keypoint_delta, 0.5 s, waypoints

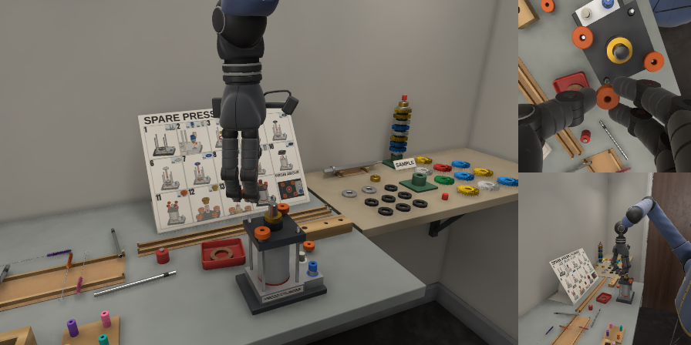R -26 235 532, 0 100 0, -17 0 -99, 12, tips 0 -19 176, 15 17 177, -15 15 178. Base. Camera 1234, -1 36 93, 100 2 0

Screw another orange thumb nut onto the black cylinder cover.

R501533500497501487501501511t500509497i500494498m500492497
